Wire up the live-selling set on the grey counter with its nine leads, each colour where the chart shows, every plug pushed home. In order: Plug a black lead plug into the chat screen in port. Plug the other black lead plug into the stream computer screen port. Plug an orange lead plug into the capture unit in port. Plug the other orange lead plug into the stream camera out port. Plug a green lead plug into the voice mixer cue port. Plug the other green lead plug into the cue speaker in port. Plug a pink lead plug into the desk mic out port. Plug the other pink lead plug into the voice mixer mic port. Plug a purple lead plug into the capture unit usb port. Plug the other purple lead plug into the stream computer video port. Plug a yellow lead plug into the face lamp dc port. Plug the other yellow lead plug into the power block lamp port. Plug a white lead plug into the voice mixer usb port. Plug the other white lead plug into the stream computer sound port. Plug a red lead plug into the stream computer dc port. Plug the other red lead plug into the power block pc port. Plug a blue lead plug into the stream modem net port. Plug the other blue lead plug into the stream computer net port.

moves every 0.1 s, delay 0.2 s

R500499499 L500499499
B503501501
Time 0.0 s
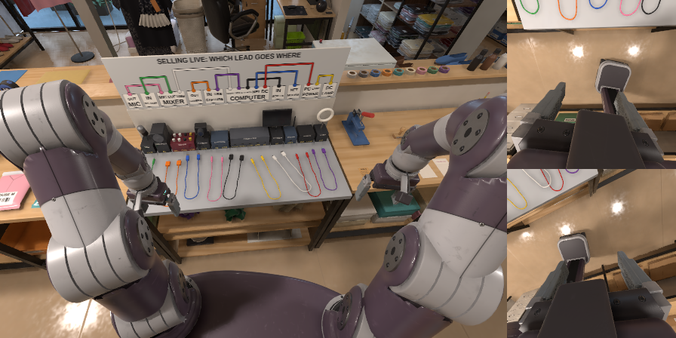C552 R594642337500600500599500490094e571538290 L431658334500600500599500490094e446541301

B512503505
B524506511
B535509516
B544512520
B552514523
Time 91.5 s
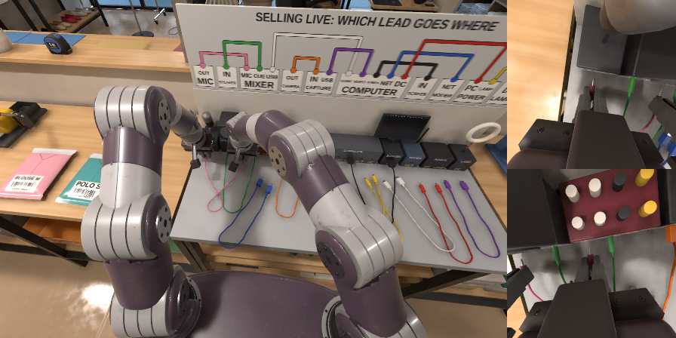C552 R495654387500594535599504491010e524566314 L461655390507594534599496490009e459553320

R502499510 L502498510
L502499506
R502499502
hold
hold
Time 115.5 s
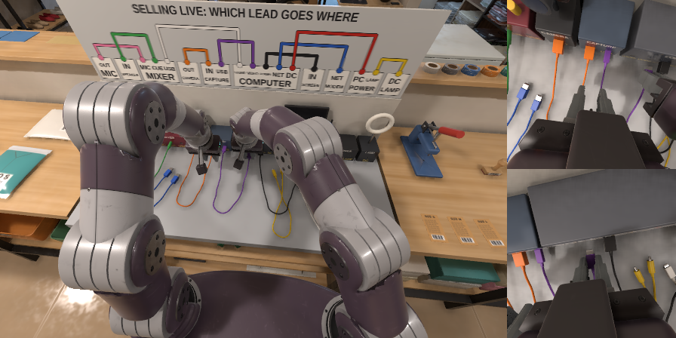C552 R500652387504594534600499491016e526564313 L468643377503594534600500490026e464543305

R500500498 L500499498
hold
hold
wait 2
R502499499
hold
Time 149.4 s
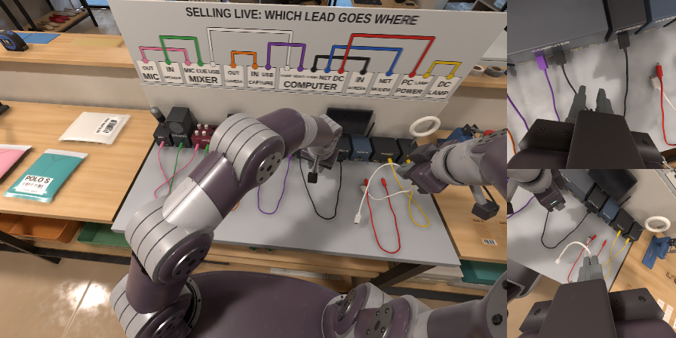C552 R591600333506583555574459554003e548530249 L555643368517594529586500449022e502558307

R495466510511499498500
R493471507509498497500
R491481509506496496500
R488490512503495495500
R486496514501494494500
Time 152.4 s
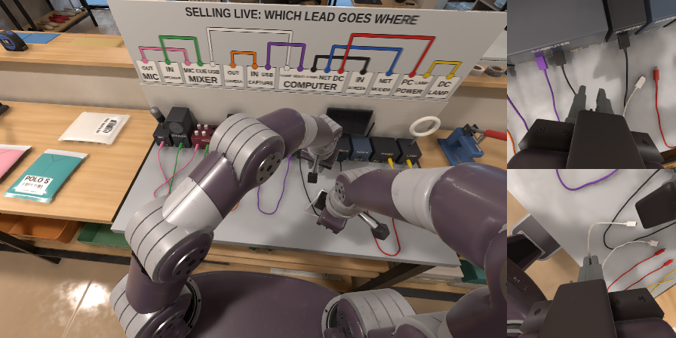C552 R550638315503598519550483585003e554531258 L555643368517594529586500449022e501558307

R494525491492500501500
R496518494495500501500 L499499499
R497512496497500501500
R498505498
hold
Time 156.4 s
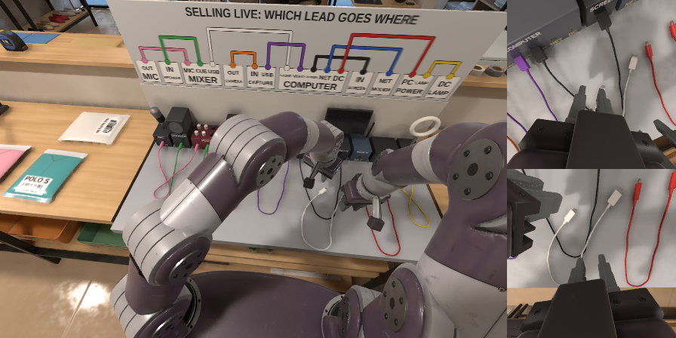C552 R574643331499598519600501500027e560534276 L558646360521595523573500432022e502557305

R531500521506532497500 L500501491499506501500
R530500521506532496500 L501501491499506501500
R527499520506530496500 L503501491499506501500
R518499516504524496500 L505501493500505500500
R510499511503516497500 L505500495500503500500
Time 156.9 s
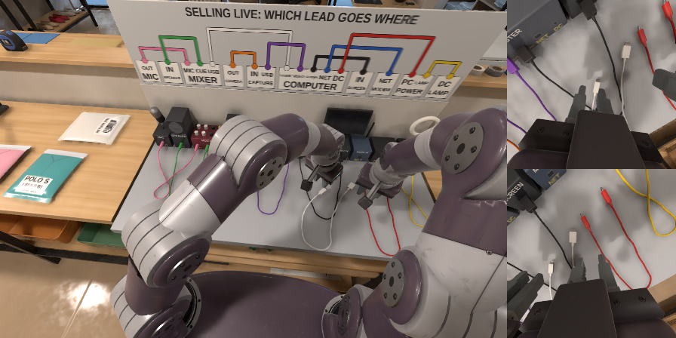C552 R590643343516596524583500445027e564537284 L559647355521596518564500424022e502557304

R504499506502509498500 L503499497
R502499502501504499500 L501499498500501500500
hold
hold
hold
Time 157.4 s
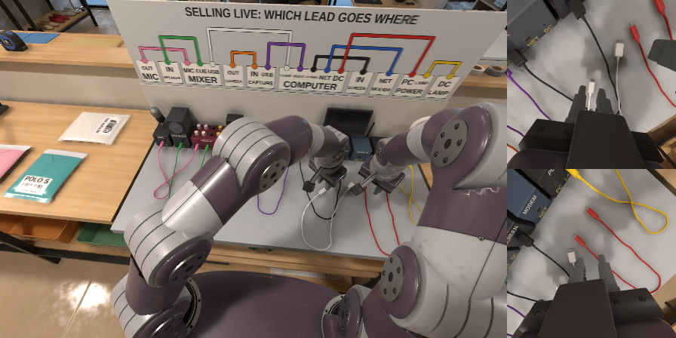C552 R595643348524594524570500428027e565539288 L561647354522596517561500421022e503558304

L499507499500499500500
L500516498500498500500
R499499499500501500500 L500521498500498500500
L499520499
L499516499
L499511499
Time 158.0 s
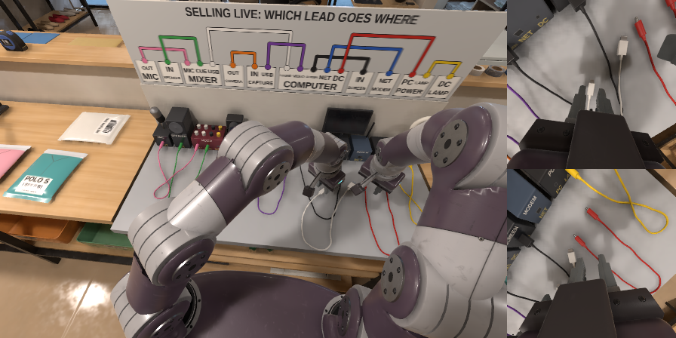C552 R595643348524594523569500428027e565539288 L561653353521596517563500422022e505561305

L499505499
hold
hold
L499500499500500500478
hold
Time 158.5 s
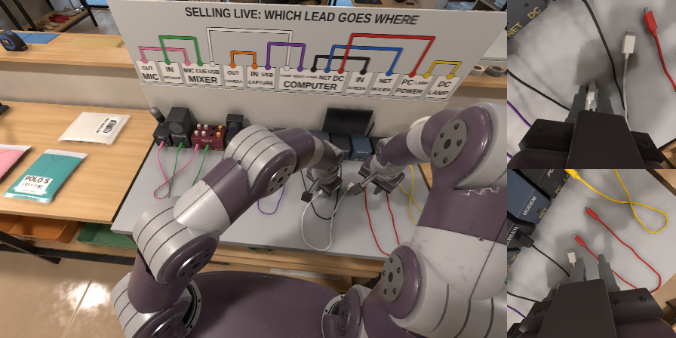C552 R595643348524594523569500428027e565539288 L561659353521596517563500422022e506563306

hold
hold
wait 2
L499488500
R498499500 L497475500
R496500503 L491466500
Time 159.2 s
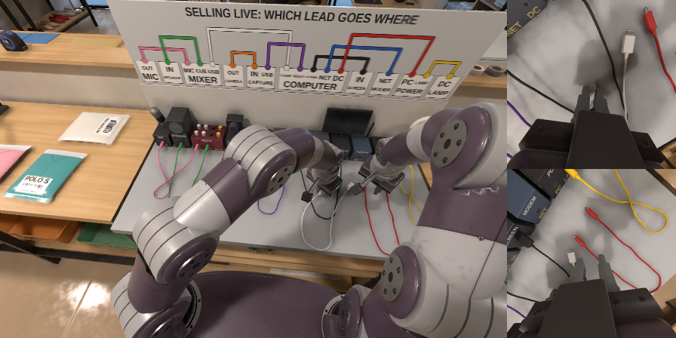C552 R595643348524594523569500428027e565539288 L561659353521596517563500422012e506563306

R493501507 L482467501500499500500
R487504515 L468477503
R483506522 L456489504
R484506520 L459496504
R488503514 L470497503
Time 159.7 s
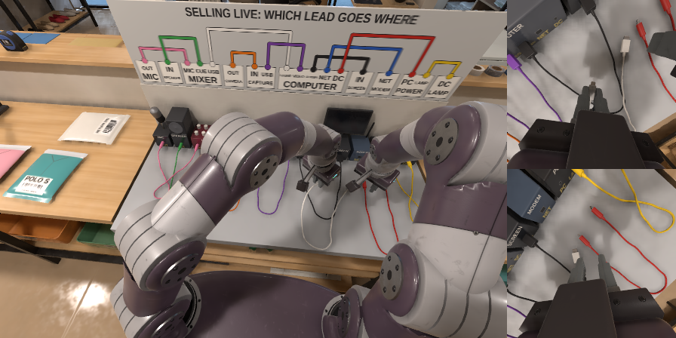C552 R593644350524594523569500428027e564541291 L556645354522596518563500423012e498554303

R493501507 L483498500500499501500
R497500502 L492498499
R499500500
hold
hold
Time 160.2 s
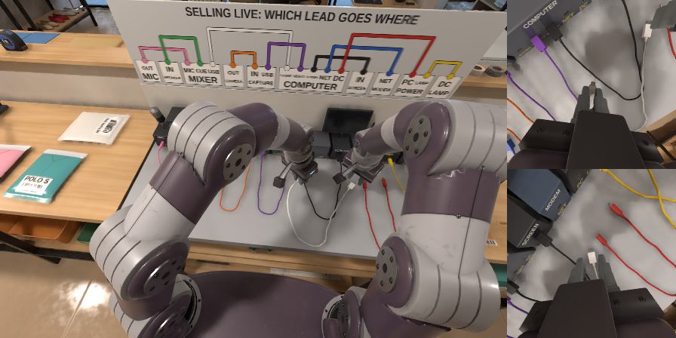C552 R587647358524594523569500428027e563544296 L541643355521596518564500423012e491549301

hold
R498507499500498499500
R497516499500496499500
R498520499
R499520499501498500500
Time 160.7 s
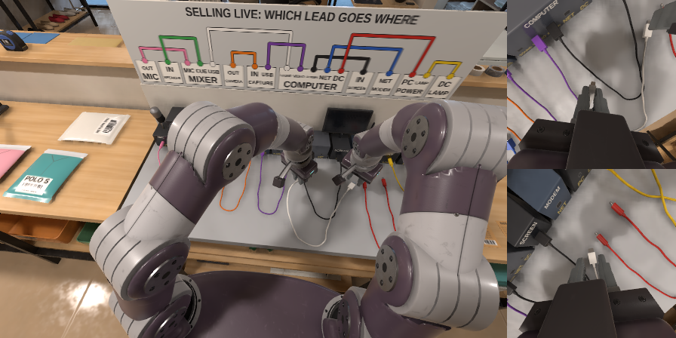C552 R587649358524594524570500429027e563544297 L540643355521596518564500423012e491549301

R499516499
R499511499
R499505499
hold
hold
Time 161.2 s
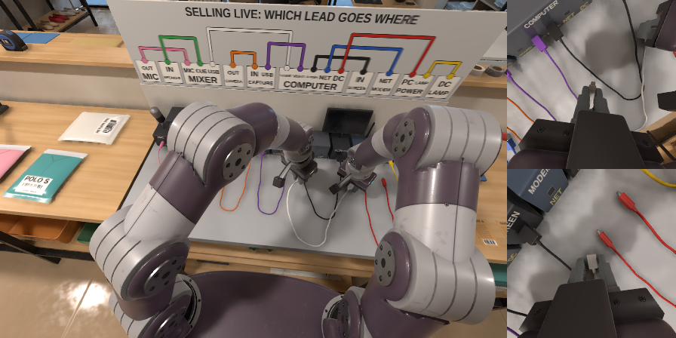C552 R586658358523594525572500431027e564549302 L540643355521596518564500423012e491549301

R499500499500500500473
hold
hold
hold
hold
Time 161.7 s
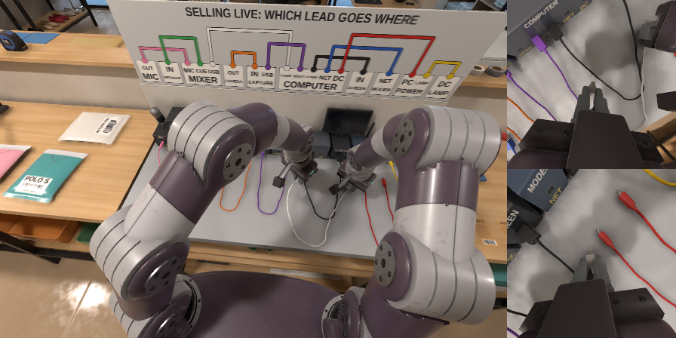C552 R586658358523594525572500431016e564549302 L541643356521596518564500423012e491549301

hold
R499488499
R498474499500498500500 L498497499500498499500
R494460498501494499500 L495488499501493498500
R489452496502489498500 L491477500503487497500
R483449494504483497500 L488465500505480496500
R478449492505479496500 L485458500507476495500
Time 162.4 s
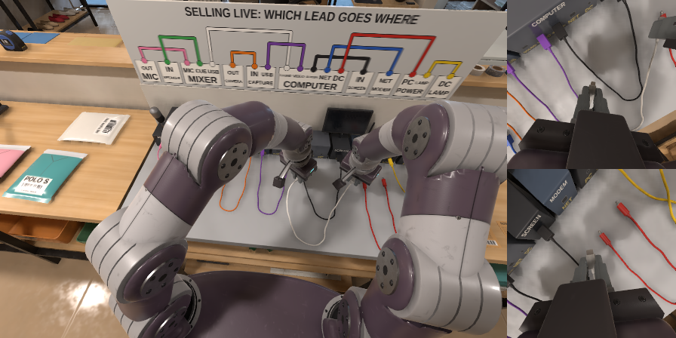C552 R585646358523593528576500435016e562544296 L539640355522595520569500428012e489548300

R477449492506478497500 L484455500508475495500
R476450493506478498500 L483455501508474496500
R474451494506478498500 L480456502508474497500
R470454495506479498500 L474459503507476498500
R464464499505483499500 L463468505506481499500
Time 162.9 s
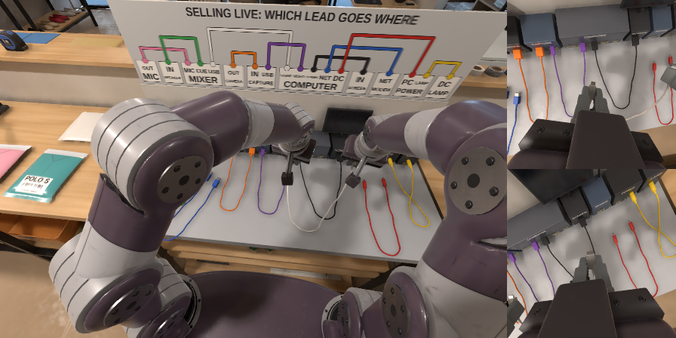C552 R574619355515588545595500468016e557532273 L531618357516589542594500465012e480539288

R459476503503488500500 L453478508504486500500
R458489507501493500500e498500496 L448490511502492501500e480491488
R459498509500497501500e498502502 L446499512e483491491
R460502510e495502512 L446503511500499501500e485494492
R460503510499499501500e494501516 L446503511
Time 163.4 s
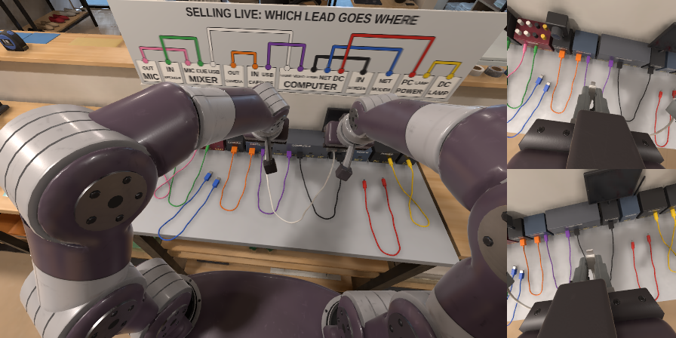C552 R555606356506585552599499490016e554530262 L510606361506586551599499490012e470534279

R460503509e492502517 L446503510
R460504509e490504517 L446504510499499501500
R461507510499500501500e488504521 L447507512
R464512513 L451512515498500502500
R473524517497500501500 L463525519495500502500
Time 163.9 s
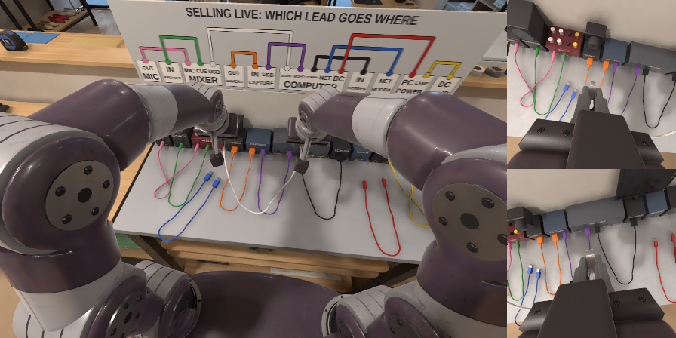C552 R534608361505586551600500491016e551531270 L481609366506586550600499490012e463532275

R483537521495499501500 L476537522493500502500
R493545523494499501500 L489545524492500502500
R500547522494500501500 L498547523492500501500
R503547521494500501500 L502548522491500501500
R503547521494500501500 L503547521492500501500
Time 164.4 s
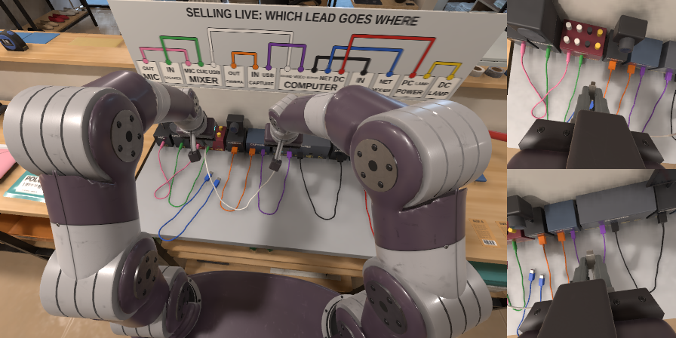C552 R524626371504590543600500491016e543538287 L468626377504592540600500490012e462536292

R503543520495500501500 L503544521493500501500
R503538519497500501500 L503538520495500501500
R502529516 L502529517
R502520513500500500500 L502520512
R502510507 L502511507
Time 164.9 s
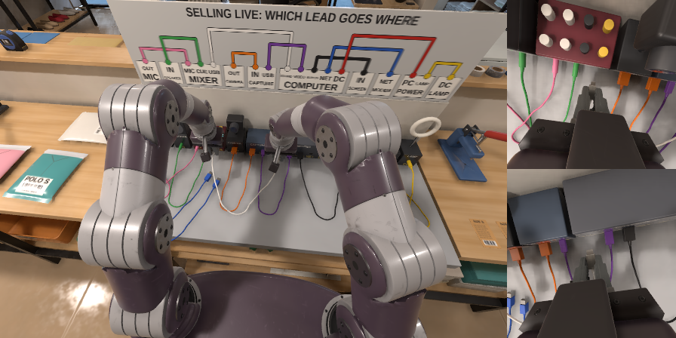C553 R525647381503594534600500491016e539552307 L468647387503596528600500491012e464550315

R501504503 L501505503
hold
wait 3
R501499499 L501499499
R502499499 L502499499
hold
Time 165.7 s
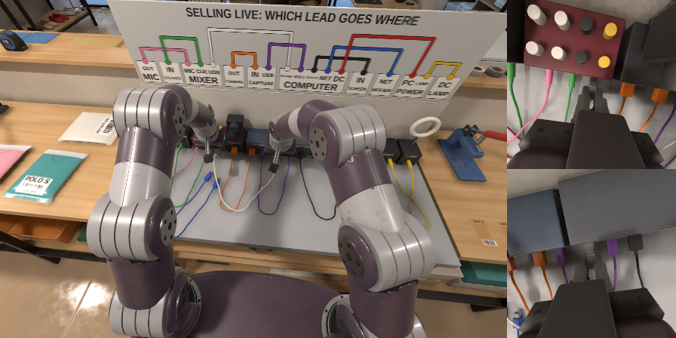C552 R525653385503594534600500491016e539557312 L469654392503596528600500491012e464555321

hold
hold
R501499504 L501499505499500500500
R502499509 L502499510
R502500512 L502499511
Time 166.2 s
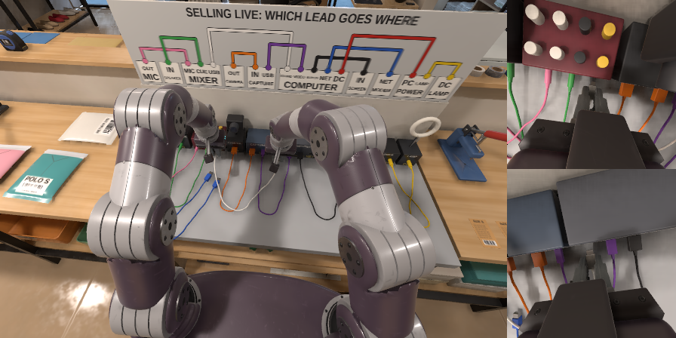C552 R526653385503594534600500491016e539557312 L469654392503596528600500490012e465555321

R502500510 L501499509
L501499507
R501499504
hold
hold
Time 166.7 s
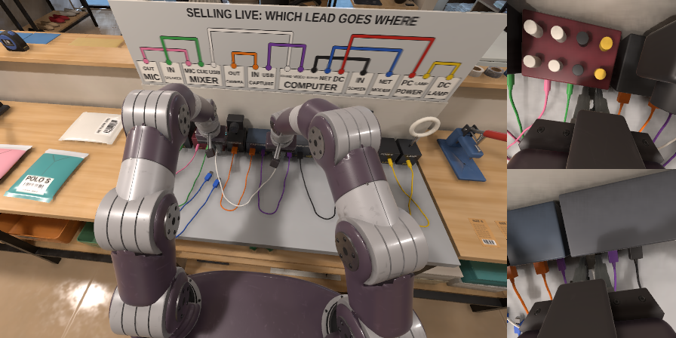C552 R526653390503594534600500491016e539560316 L470653396503597526600500490012e465558325

hold
R501499504
R501499506 L501499504
R502499508 L501499506
R502499509 L501499507
L501499507
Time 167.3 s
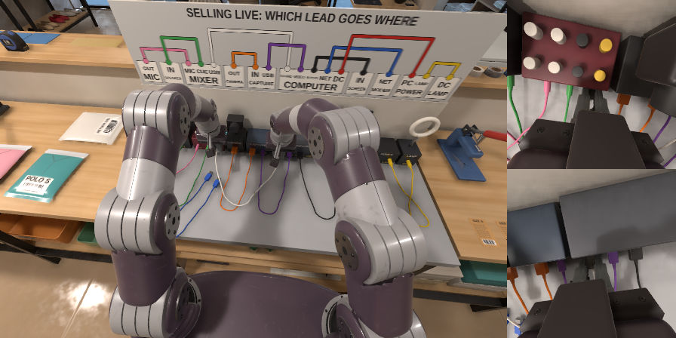C552 R526653390503594533600500491016e539560316 L470653397503597526600500490012e465558325

hold
R501499502 L501499503
R501499498 L500499499
R501499497 L500499498
hold
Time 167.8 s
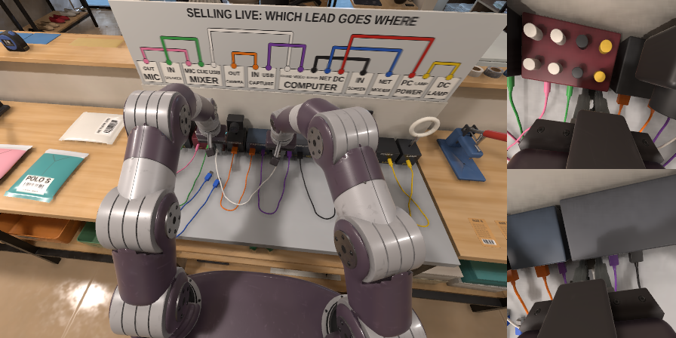C552 R526653391503594533600500491016e540561317 L470653397503597526600500490012e465559326

hold
R501499497500500500515 L500499499501500500514
hold
hold
R500499499
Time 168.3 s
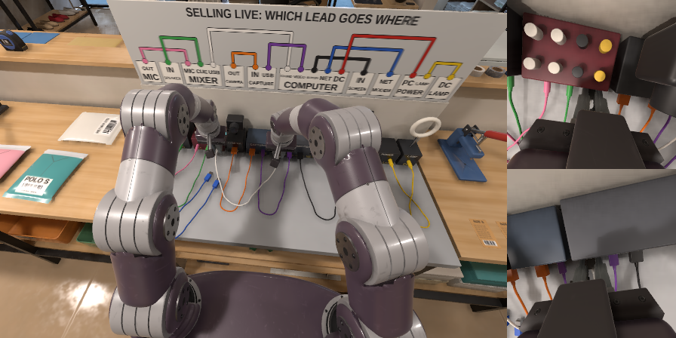C553 R526653390503594535600500491016e539560314 L470653396503596527600500490012e465557323

hold
hold
hold
R500488496 L501489496
R501478493 L501478493
R505473490 L507472489
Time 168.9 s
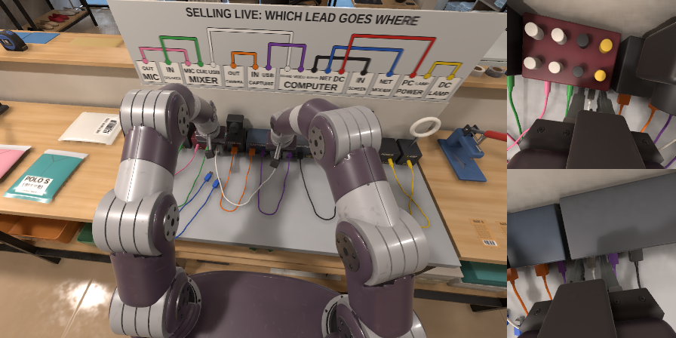C553 R526653389503594534600500491031e539560314 L470653395503596527600500490026e465557323

R511475489500500500490 L516475485500501500495
R521485490 L530485484
R529495492 L541495484500501500500
R533500492 L547500484501501500500
R534500491500499500500 L548500482
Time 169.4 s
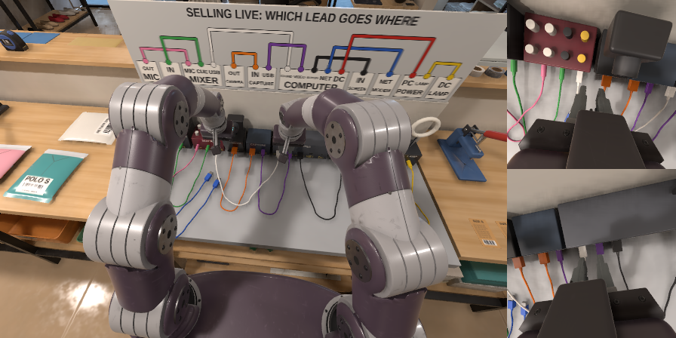C552 R533642385503594535600500491021e543552308 L479643390503596528599500490021e468550316

R534500490 L548500481501501499500
R534500491 L548500481501502499500
R534500491 L549500482
R534500491 L549500482501501499500
R534500491500499500500 L548501482501501499500
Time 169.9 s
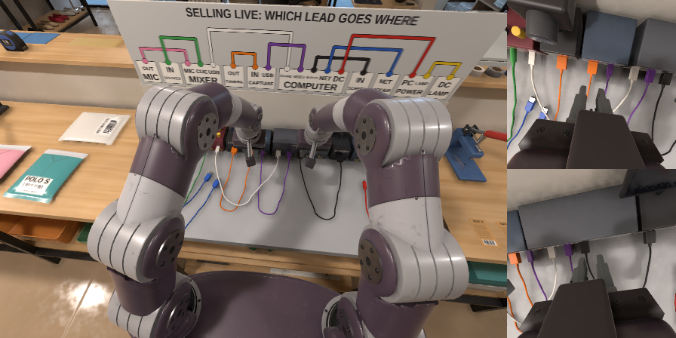C552 R551643381502594535600500492021e551548305 L504643381503595530599501488021e479549311

R534500491 L548501481501502499500
R534500491 L548500482501502499500
R533500491500500499500 L547500482
R533500491 L547500482501501499500
R531499491500499499500 L545501483501502499500
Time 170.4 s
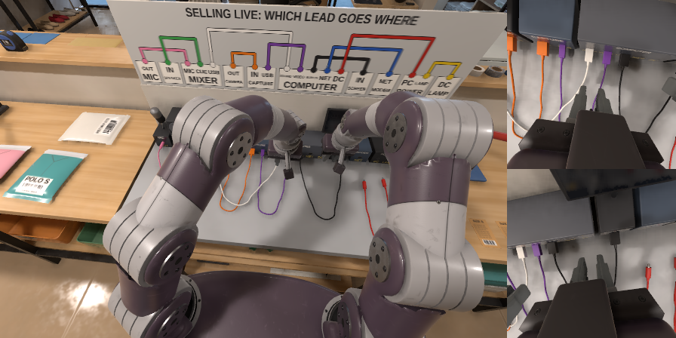C552 R569643377502594535600501493021e560547302 L530643372504595532599501486021e491551307

R525499493 L537500486501502499500
R517499495 L525499490
R508499497 L512499495
L503500498
R499499499
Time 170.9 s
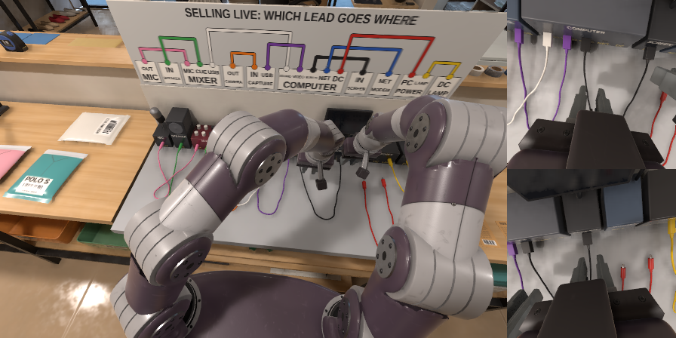C552 R582643374502594535600500495021e566547301 L549644365505594533599501484021e501555304

hold
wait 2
L498499499
R498499500 L497499499
hold
hold
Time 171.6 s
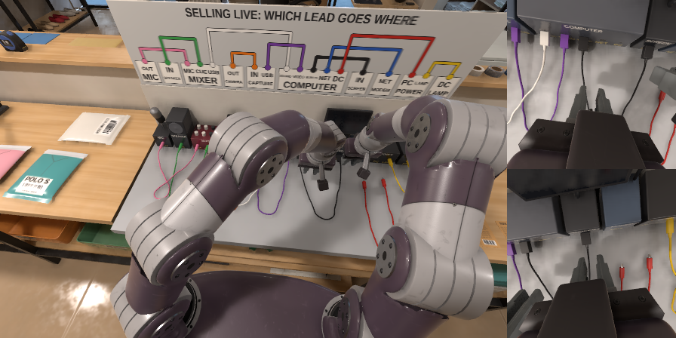C552 R583643373502594535600500494021e567547301 L549644365505594533599500484021e502556304

hold
B500497500
B500487500
B500472500
B500458501
